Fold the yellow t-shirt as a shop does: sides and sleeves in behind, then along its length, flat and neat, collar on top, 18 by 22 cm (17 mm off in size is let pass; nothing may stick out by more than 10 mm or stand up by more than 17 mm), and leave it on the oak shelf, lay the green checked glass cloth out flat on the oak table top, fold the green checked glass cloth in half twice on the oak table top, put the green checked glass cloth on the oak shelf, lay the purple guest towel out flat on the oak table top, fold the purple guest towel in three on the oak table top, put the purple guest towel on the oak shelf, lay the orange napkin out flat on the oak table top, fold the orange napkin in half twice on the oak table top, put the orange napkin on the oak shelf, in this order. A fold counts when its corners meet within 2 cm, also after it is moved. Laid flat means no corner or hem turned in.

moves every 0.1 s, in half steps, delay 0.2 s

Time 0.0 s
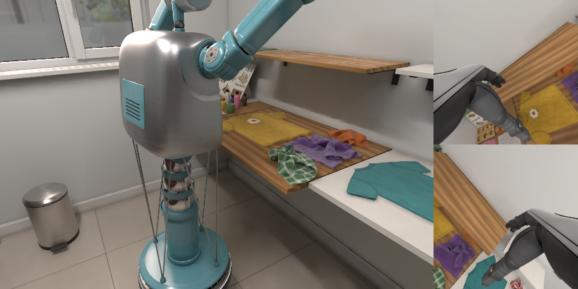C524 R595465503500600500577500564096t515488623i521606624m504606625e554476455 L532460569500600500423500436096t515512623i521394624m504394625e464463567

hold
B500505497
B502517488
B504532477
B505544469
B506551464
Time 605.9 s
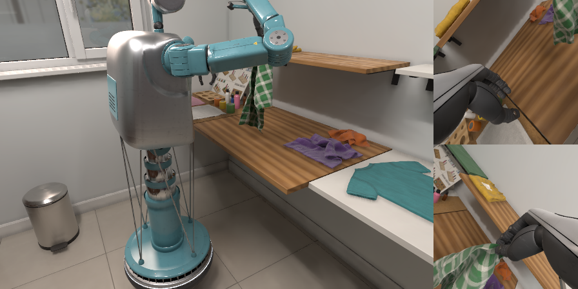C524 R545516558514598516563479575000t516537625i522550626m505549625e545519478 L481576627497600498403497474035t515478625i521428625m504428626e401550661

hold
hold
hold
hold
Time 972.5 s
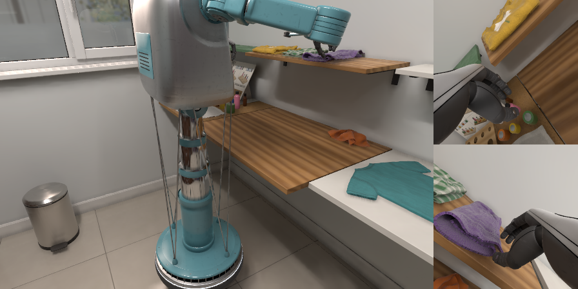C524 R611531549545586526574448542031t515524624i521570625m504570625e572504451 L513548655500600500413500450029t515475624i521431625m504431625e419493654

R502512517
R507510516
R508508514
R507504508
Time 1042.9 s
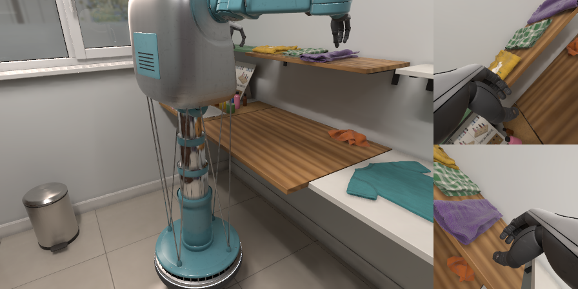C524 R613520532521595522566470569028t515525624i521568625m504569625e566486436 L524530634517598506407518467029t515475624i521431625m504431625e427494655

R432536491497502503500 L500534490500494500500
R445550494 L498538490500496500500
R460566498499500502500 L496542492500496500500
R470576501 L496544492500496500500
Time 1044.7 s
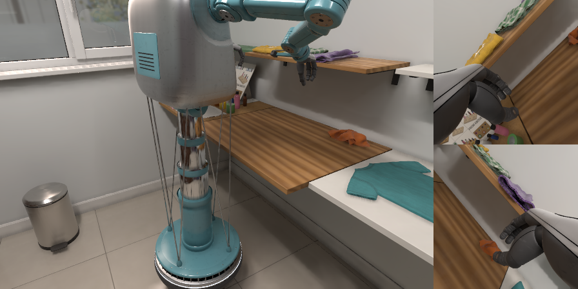C524 R587556530520596520568472568028t515525624i521568625m504569625e565491434 L522553628516598507411517459029t515475624i521431625m504431625e429507653

B479456501
B477454501
B479458500
B485468500
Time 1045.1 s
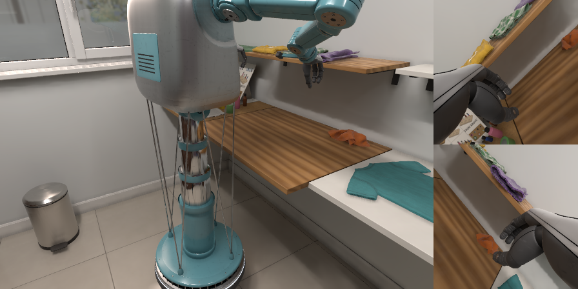C524 R591556515520596519568472568028t515525624i521568625m504569625e568491420 L526553613516598507411517459029t515475624i521431625m504431625e433507638

B492483500
hold
hold
hold
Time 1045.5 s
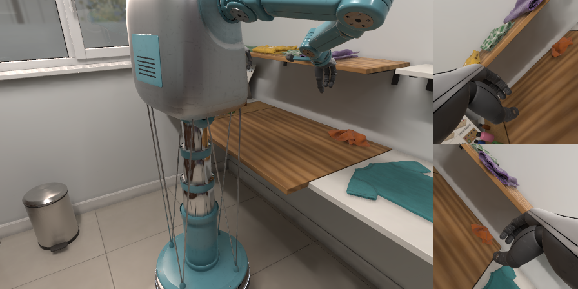C524 R595556499519596520568472568028t515525624i521568625m504569625e572491404 L530553597516598508411518459029t515475624i521431625m504431625e436507622

hold
hold
hold
hold
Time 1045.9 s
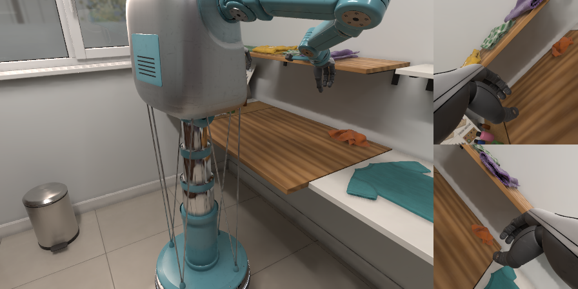C524 R594556500520596519568472568028t515525624i521568625m504569625e572491405 L529553599516598507411517459029t515475624i521431625m504431625e436507623

hold
R501506498e500506500 L501506498e497518497
R501518498e500518500 L501518498e497540495
R500532500e500530500 L500532500e495558493
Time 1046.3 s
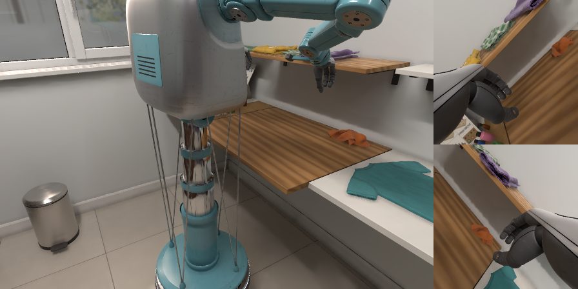C524 R594556500520596519568472568028t515525624i521568625m504569625e572491405 L529553598516598507411517459029t515475624i521431625m504431625e436507623

R499540502e502540501 L499542502e496568492
R500550500e503546503 L500550500e496574492
R500556500e505548504 L500556500e496574492
R502550501e503544503 L500550500e498566493
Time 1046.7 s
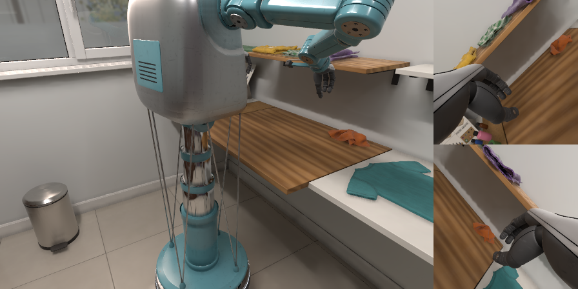C524 R594562500520596519568472568028t515525624i521568625m504569625e572497405 L529559598516598507411517459029t515475624i521431625m504431625e435518621

R502542501e503540503 L500542500e500558497
R500540500e502538501 L500540500e501556498
R500546500e503542503 L500546500e501562496
R500548500499500502500e503544503 L500546500e501562496
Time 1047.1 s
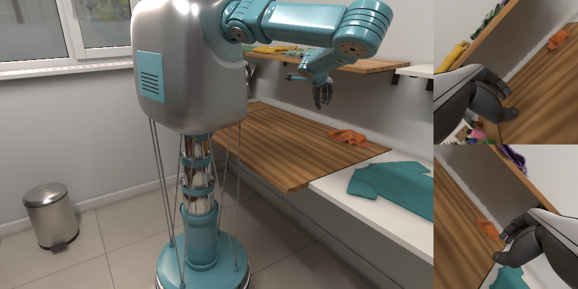C524 R595573500519596520568472568028t515525624i521568625m504569625e573506406 L529570598516598507411517459029t515475624i521431625m504431625e435532620

R502550501e505544504 L500544500e503560497
R502552501497500503500e506546505 L500544500e503560497
R503554503497500503500e508546506 L500544500e503560497
R502554501e508546506 L500544500e503560497
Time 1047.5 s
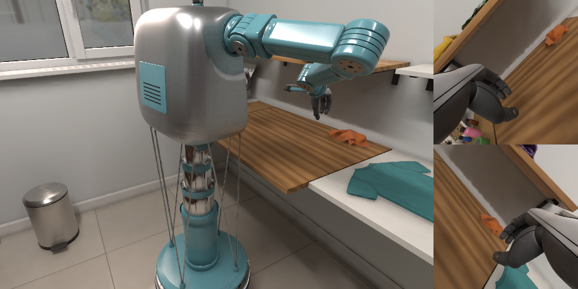C524 R595583500519596519568473568028t515525624i521568625m504569625e574516406 L529580598516598507411517459029t515475624i521431625m504431625e435545619

R502552501499500502500e506544505 L500542500e503560497
R502552501497500503500e508546506 L500542500e502564494
R502550501497500503500e508542506 L500538500e504564495
R502538501e505534504 L500530500e505558497
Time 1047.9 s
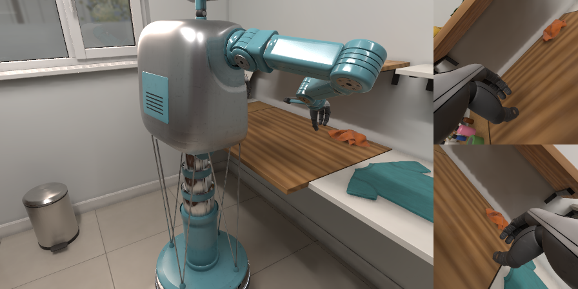C524 R595595501517597518568475569028t515525624i521568625m504569625e576525408 L529589598516598507411517459029t515475624i521431625m504431625e435558619

R502522501499500502500 L500516500e505544494
Le502524491
hold
hold
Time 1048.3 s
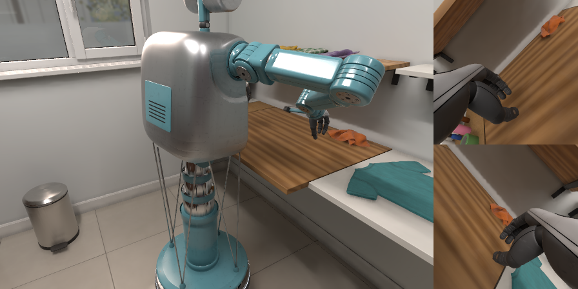C524 R595603501515597516569478569028t515525624i521568625m504569625e577533408 L529596598516598507411517459029t515475624i521431625m504431625e436570618

L500502500
hold
B500498503
B498491515
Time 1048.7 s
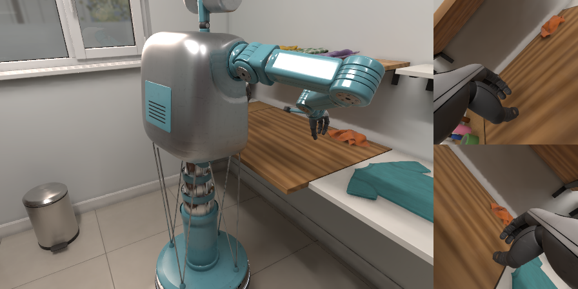C524 R595603501515598516569478569028t515525624i521568625m504569625e577533408 L529596598516598507411517459029t515475624i521431625m504431625e436571617

B497479533
B495469549
B495465555
B495467552
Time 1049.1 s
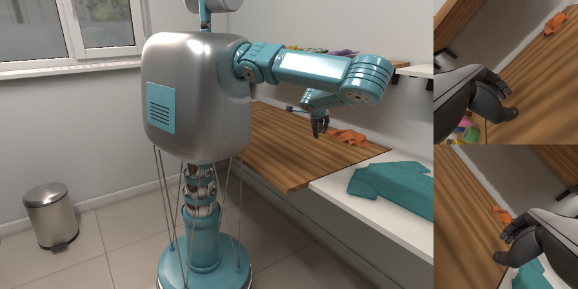C524 R598603504514598517564478574028t515525624i521568625m504569625e583533410 L525596597516598508414518453029t515475624i521431625m504431625e433571611

B496474541
B498486523
hold
hold
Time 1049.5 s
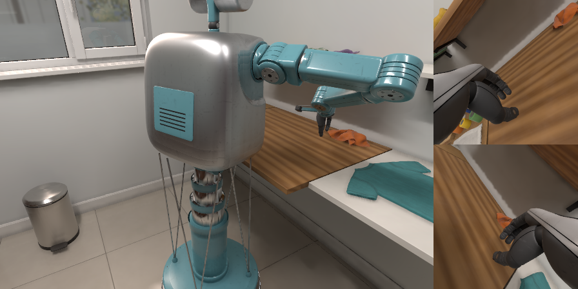C524 R603603510511598519553478582028t515525624i521568625m504569625e604533416 L518595592514598510421518441029t515475624i521431625m504431625e423571592

hold
hold
hold
R500500500
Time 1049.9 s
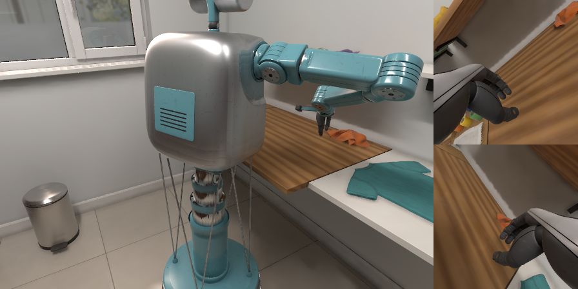C524 R603603511511598519553478582028t515525624i521568625m504569625e605533417 L518596592514598510421517441029t515475624i521431625m504431625e423571591

hold
hold
R507502502t500502500i500498500m500498500
R515504503500502500500t500504499i500497499
R532508508t500501500i500499500
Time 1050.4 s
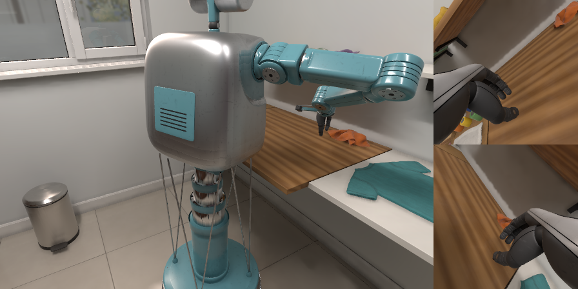C524 R603603511511598519553478582028t515525624i521568625m504569625e605533417 L518596592514598510421517441029t515475624i521431625m504431625e423571591

R548512513502504499500t500504499i500497499
R562516518502506499500t500499501i500501501
R570518519502508499500t500503500i500499500m500499500
R573518519502508499500t500498501i500501501
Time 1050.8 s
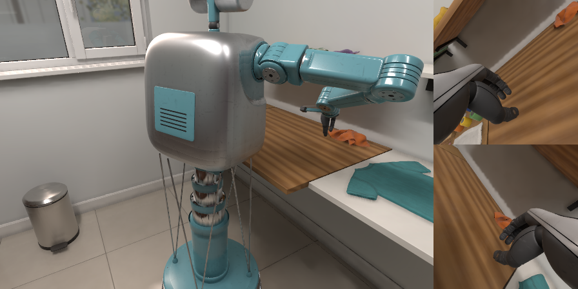C524 R610605512512597519554478581024t515528624i521566625m504567625e605534418 L518596592514598510421517441029t515475624i521431625m504431625e423571591

R573518519500506497500
R573518522500504497500t500498500
R572518525500504500500
R571520526498500501500m500501500
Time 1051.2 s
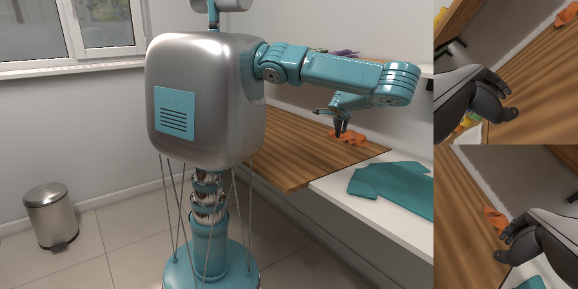C524 R625609516514597519558477578024t515528624i521566626m504566625e607538421 L518596592514598510421517441029t515475624i521431625m504431625e423571591

R569520530497498502500
R570520531494496502500
R569520533492494503500
R569520533495492504500
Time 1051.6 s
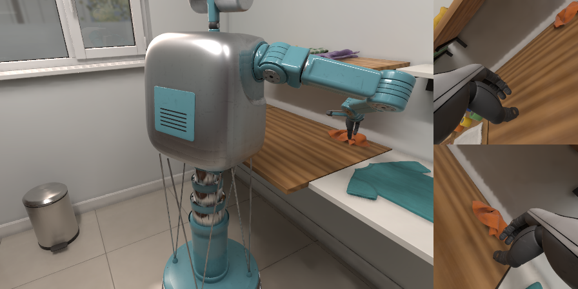C524 R640613522513598518558478578025t515527624i521566626m504567625e609544428 L518596592514598510421517441029t515475624i521431625m504431625e423571591

R569522533495492504500
R567524534492494503500
R561528536492496503500e513510579
R550530535491498505500
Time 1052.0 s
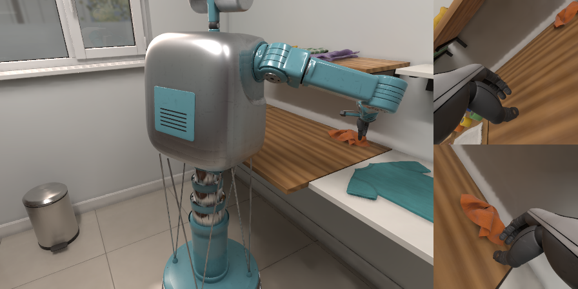C524 R655618529509599514555484582025t515527624i521566626m504567625e612549439 L518596592514598510421517441029t515475624i521431625m504431625e423571591

R540530532491498505500
R526524523492498503500
R514514512496500501500
R505506504
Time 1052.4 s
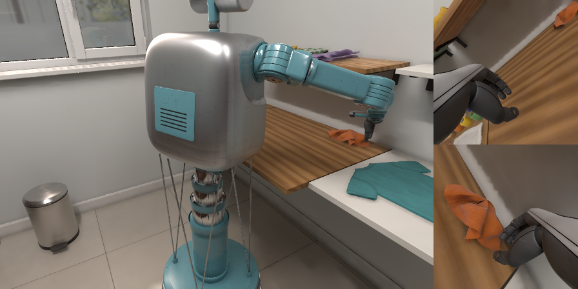C524 R666624537505600508553491584025t515527624i521566626m504567625e614552456 L518596592514598510421517441029t515475624i521431625m504431625e423571591

hold
R500502500500500500500
hold
hold
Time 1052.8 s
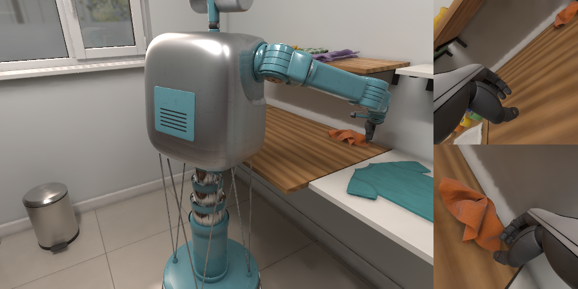C524 R668626538504600506553493584025t515527624i521566626m504567625e614553461 L518596592514598510421517441029t515475624i521431625m504431625e423571591

R503504500500496500500
R504508502498494501500
R505512506498490501500
R506512505498488501500
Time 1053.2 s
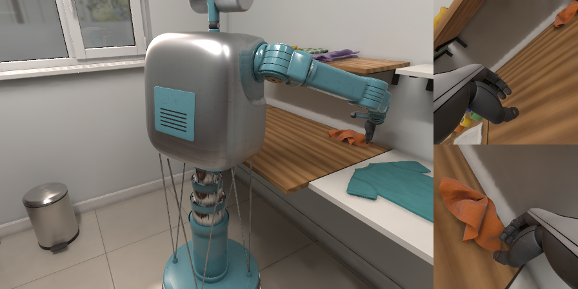C524 R668626538504600506552493585025t515527624i521566626m504567625e613554461 L518596592514598510421517441029t515475624i521431625m504431625e423571591

R506514505497488502500
R505514504497490500500
R502516503499494498500
R500516500500498500500
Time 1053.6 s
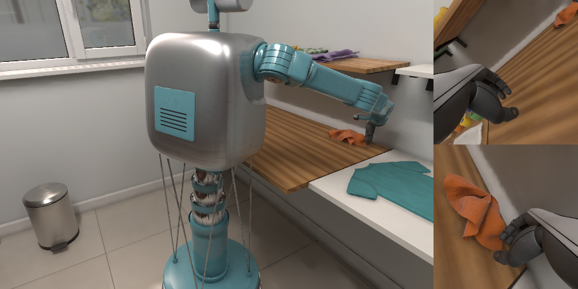C524 R669629539502600505545495589025t515527624i521566626m504567625e612557467 L518596592514598510421517441029t515475624i521431625m504431625e423571591

R500516500
R500512500
hold
R500502500
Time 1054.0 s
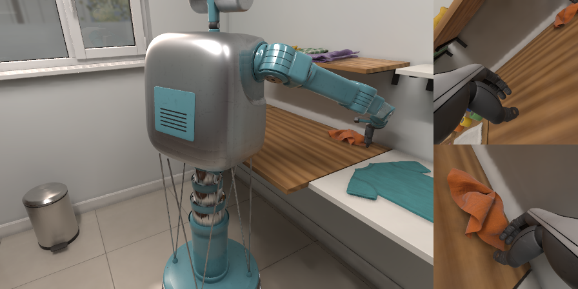C524 R669632539502600504543495590025t515527624i521566626m504567625e610559471 L518596592514598510421517441029t515475624i521431625m504431625e423571591

hold
hold
R498502501
R497502502498500501500
R495502504
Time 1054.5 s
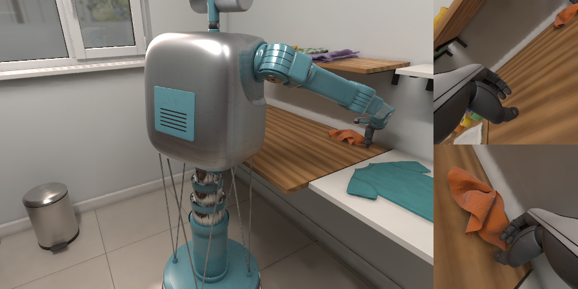C524 R669632540502600504543495590025t515527624i521566626m504567625e610559471 L518596592514598510421517441029t515475624i521431625m504431625e423571591

R494502505
R495502504497500500500
R497504502t501500501
R497504502
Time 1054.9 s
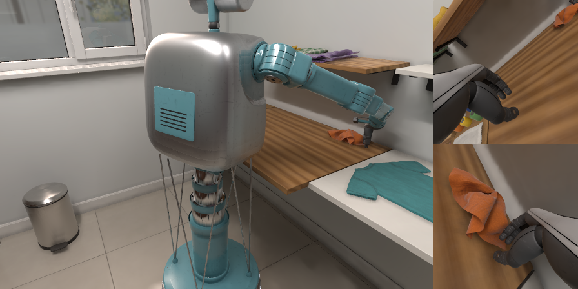C524 R668633540501600503543497590025t514527624i521566626m504567625e610559471 L518596592514598510421517441029t515475624i521431625m504431625e423571591

R497506500
R499508498t502500500
hold
hold
Rt502499500
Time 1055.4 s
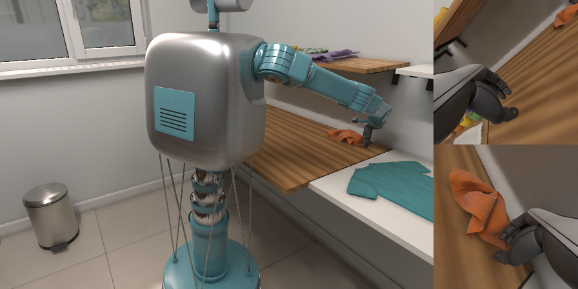C524 R668632540501600502543497590024t514527625i521566626m504567625e610559472 L518596592514598510421518441029t515475624i521431625m504431625e423571591

Rt502503500i500496499m500497500
R500506503t501505500i500493499m500495500
R501506504i500494500
R502506506t501506500i500496500m500495500
R502506506t501506500i500496500m500495500
R503506508t501507500i500495500m500495500
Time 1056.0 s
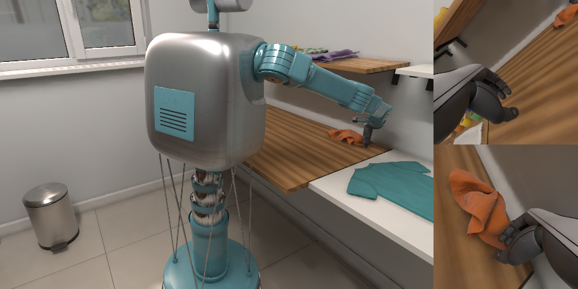C524 R668632541501600502543498590018t514528625i521560625m504563625e610559473 L518596592514598510421518441029t515475624i521431625m504431625e423571591

R502506509t501508499i500495500m500495500
R502504509t500509499i500495500m500495500
R503504508t500508499i500494500m500495500
Rt500507500i500495500m500495500
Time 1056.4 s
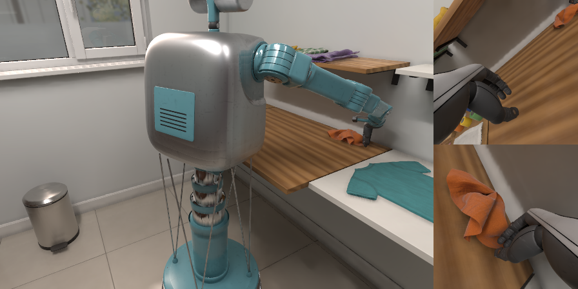C524 R668632542501600502543498590007t515533625i521555626m504557625e610559475 L518596592514598510421518441029t515475624i521431625m504431625e423571591

R502504503t500507500i500493499m500495500
R501502502t501509499m500495500
Rt501509499m500495500
Rt501510496i499496498m500497498
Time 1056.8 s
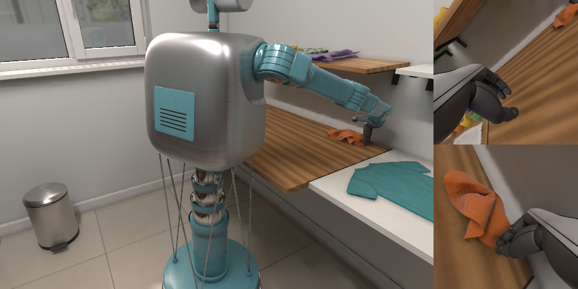C524 R669632543501600502543497590000t514538626i522549625m504551626e609559477 L518596592514598510421518441029t515475624i521431625m504431625e423571591

Rt503524490i497485494m500493496
Rt505539481i496475488m501487493
Rt506541478i495473485m501486492
Rt507539479
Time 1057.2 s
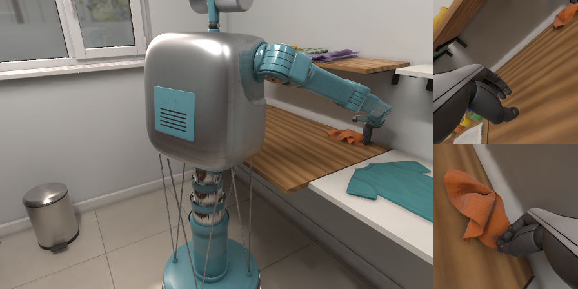C524 R669633543501600502543498590000t514544624i523549625m504548625e609559477 L518596592514598510421517441029t515475624i521431625m504431625e423571591

hold
Rt507536480
Rm501487492
hold
Rt507537479m501486492
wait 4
R500498500
R499496498
R498492497503500500500
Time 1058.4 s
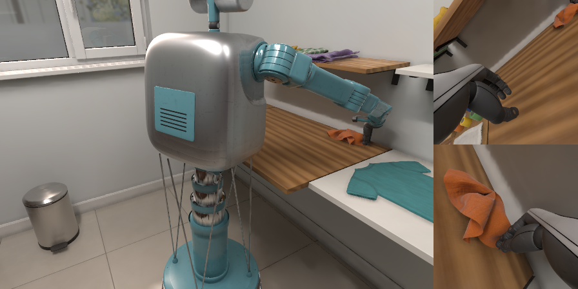C524 R669633543501600502543497590000t513548624i522547625m504548626e609559477 L518596592514598510421517441029t515475624i521431625m504431625e423571591

R496488495504502499500
R495484494
R494482492503502498500t501497500i500502500m500501500
R492480493503502498500t501495500i500504501m499503500
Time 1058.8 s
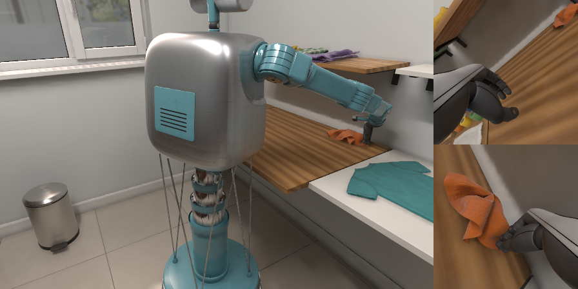C524 R669630542502600504544496590000t513548624i522547625m504548626e610558473 L518596592514598510421517441029t515475624i521431625m504431625e423571591

R491482492504502499500t500495499i501503501m499503500
R494482492504502499500t500501498i500499500m499501500
R495486494t500504498i500496499m500499500e507484479
R498490497502502499500t500502499i500497499m499500500
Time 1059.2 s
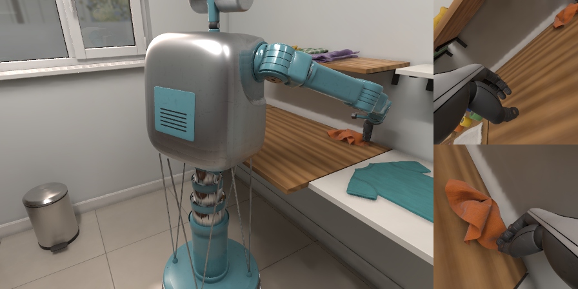C524 R667626541503600506545493589000t514544623i523552626m503550625e612556465 L518596592514598510421517441029t515475624i521431625m504431625e423571591

R499494498t500501500i500499500m500501500
hold
Rm501500500
hold
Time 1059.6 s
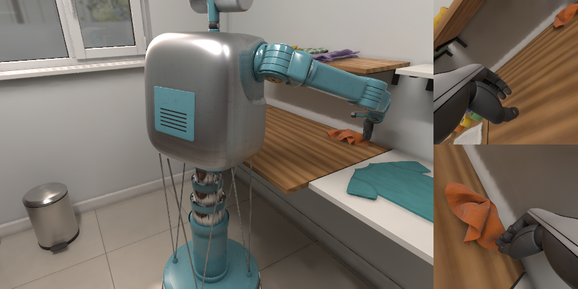C524 R666625540504600507546491588000t513544623i523550626m503551626e613554462 L518596592514598510421517441029t515475624i521431625m504431625e423571591

Rt500502499i499498499
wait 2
R501502502498498501500
R502506503497496502500t500497500i501502500m500504500
R504508505497496502500t500487501i500512501m499510500
R504508505494498502500t500481501i501516501m499515501
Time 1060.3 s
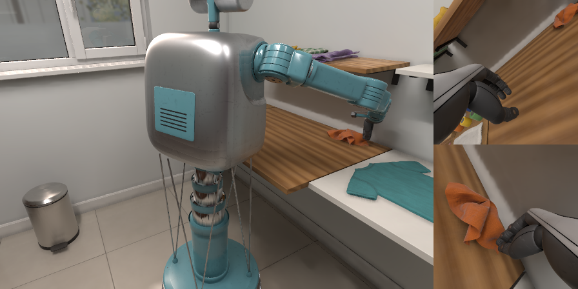C524 R667625540504600507545492589000t513544623i523551626m503551626e613554462 L518596592514598510421517441029t515475624i521431625m504431625e423571591

R506506505494498502500t500483500i500516500m500514500
R504504505494496502500t501490500i499509499
R502502503
hold
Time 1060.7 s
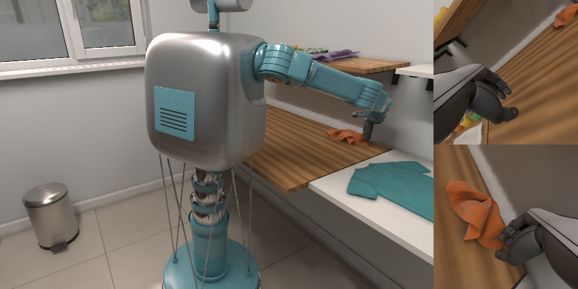C524 R667626541502600504543496590022t513528624i523566626m503565626e613555467 L518596592514598510421517441029t515475624i521431625m504431625e423571591

Ri499500500m501501500
Rt501501501
R500502500
R500504500
R501508502
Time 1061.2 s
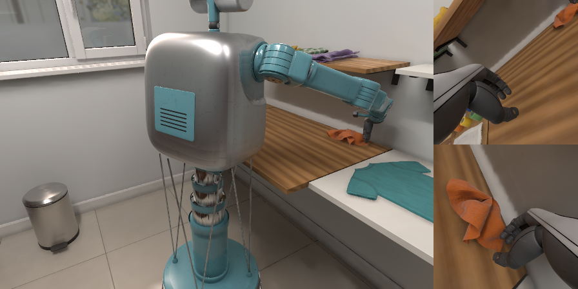C524 R668627541501600502542498591030t515524624i522569625m504569626e612555469 L518596592514598510421517441029t515475624i521431625m504431625e423571591

R501512502
R500514503
R501514504
R502514503
